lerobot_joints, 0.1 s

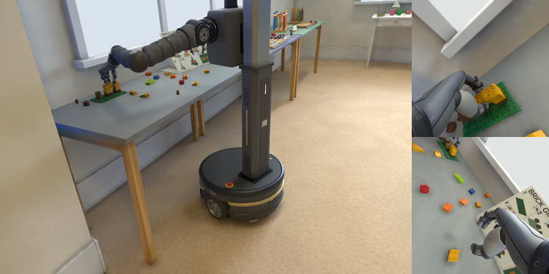R joints 90 56 -88 124 75 -58 27, 469 -124 903, 0 0 -100, 70 71 0, 46, tips 15 16 124, 23 77 126, 6 77 125, -10 40 66, -21 40 59. L joints 9 76 -11 104 52 -53 37, 532 489 829, 11 2 -99, -97 -22 -12, 25, tips 15 -25 124, 24 -66 126, 6 -66 125, -10 -42 56, -22 -42 51. Torso joints 590. Base. Camera -1044 1208 1266, 67 -60 -44, -69 -72 -6
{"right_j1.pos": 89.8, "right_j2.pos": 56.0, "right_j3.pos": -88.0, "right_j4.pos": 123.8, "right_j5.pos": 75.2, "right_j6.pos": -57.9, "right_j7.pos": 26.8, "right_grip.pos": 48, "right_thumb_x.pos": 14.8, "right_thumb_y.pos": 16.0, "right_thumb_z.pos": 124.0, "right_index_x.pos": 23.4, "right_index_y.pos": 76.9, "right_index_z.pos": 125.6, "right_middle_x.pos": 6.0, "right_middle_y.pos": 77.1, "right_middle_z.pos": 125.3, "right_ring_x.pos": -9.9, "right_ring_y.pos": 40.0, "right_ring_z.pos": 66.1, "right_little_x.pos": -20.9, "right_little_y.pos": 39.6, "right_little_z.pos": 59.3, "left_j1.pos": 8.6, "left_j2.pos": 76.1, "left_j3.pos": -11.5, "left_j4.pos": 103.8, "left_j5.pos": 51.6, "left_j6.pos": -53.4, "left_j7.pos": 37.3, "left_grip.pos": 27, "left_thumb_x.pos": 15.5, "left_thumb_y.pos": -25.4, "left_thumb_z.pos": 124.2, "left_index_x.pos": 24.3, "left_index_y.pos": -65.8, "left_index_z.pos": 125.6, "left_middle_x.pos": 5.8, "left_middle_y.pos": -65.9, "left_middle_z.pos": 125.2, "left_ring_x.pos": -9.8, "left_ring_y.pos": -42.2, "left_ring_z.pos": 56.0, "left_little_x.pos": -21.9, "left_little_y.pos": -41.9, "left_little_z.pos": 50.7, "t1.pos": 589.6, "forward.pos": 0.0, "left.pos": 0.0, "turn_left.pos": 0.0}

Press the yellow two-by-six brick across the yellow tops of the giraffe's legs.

{"right_j1.pos": 89.7, "right_j2.pos": 55.5, "right_j3.pos": -88.1, "right_j4.pos": 123.3, "right_j5.pos": 75.3, "right_j6.pos": -58.0, "right_j7.pos": 26.7, "right_grip.pos": 48, "right_thumb_x.pos": 14.8, "right_thumb_y.pos": 15.7, "right_thumb_z.pos": 124.0, "right_index_x.pos": 23.4, "right_index_y.pos": 77.0, "right_index_z.pos": 125.6, "right_middle_x.pos": 6.0, "right_middle_y.pos": 77.2, "right_middle_z.pos": 125.3, "right_ring_x.pos": -10.0, "right_ring_y.pos": 40.0, "right_ring_z.pos": 66.1, "right_little_x.pos": -20.7, "right_little_y.pos": 39.6, "right_little_z.pos": 59.5, "left_j1.pos": 16.2, "left_j2.pos": 71.4, "left_j3.pos": -16.2, "left_j4.pos": 98.8, "left_j5.pos": 54.2, "left_j6.pos": -59.9, "left_j7.pos": 31.0, "left_grip.pos": 11, "left_thumb_x.pos": 18.2, "left_thumb_y.pos": -57.5, "left_thumb_z.pos": 112.5, "left_index_x.pos": 21.8, "left_index_y.pos": -49.1, "left_index_z.pos": 120.2, "left_middle_x.pos": 5.5, "left_middle_y.pos": -50.1, "left_middle_z.pos": 118.9, "left_ring_x.pos": -9.9, "left_ring_y.pos": -42.4, "left_ring_z.pos": 56.0, "left_little_x.pos": -21.2, "left_little_y.pos": -41.1, "left_little_z.pos": 51.0, "t1.pos": 589.4, "forward.pos": -0.1, "left.pos": 0.0, "turn_left.pos": 0.0}
